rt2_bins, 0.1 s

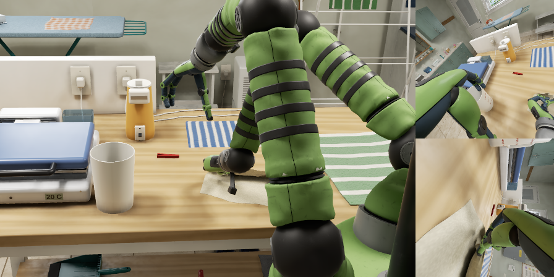R 645 -321 38, 20 -80 -57, 95 29 -7, 0, tips 16 34 146, 15 49 144, 6 35 71. L 626 -115 315, 0 0 -100, -100 0 0, 118, tips 15 27 141, 23 -110 144, 6 -110 144. Camera -303 963 923, 56 -70 -44, -77 -64 3

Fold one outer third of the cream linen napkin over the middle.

0 129 129 127 128 128 128 255 128 128 128 128 128 128 128 128 128 128 128 128 128 128 128 0 128 128 128 128 128 128 128 128 128
